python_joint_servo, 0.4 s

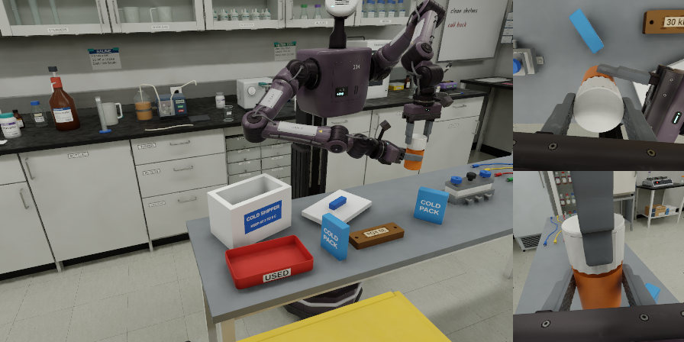R joints 36 55 -58 112 -19 12 -127, 495 -8 219, 34 91 -22, 94 -35 0, 54. L joints 134 0 -132 91 -48 44 -13, 496 -4 275, 0 0 -100, -23 -97 0, 56. Torso joints 802. Base. Camera 1179 -957 629, -82 41 -40, 46 89 -3
right.servo_j([0.632, 0.968, -1.015, 1.962, -0.331, 0.202, -2.209])
right.gripper.move(0.054)
left.servo_j([2.343, 0.003, -2.296, 1.581, -0.844, 0.761, -0.232])
left.gripper.move(0.056)
torso.move(0.802)
base.move(0.000, 0.000, 0.000)

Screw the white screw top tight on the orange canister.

right.servo_j([0.635, 0.971, -1.015, 1.966, -0.334, 0.199, -2.212])
right.gripper.move(0.045)
left.servo_j([2.356, -0.007, -2.316, 1.586, -0.811, 0.772, -1.058])
left.gripper.move(0.047)
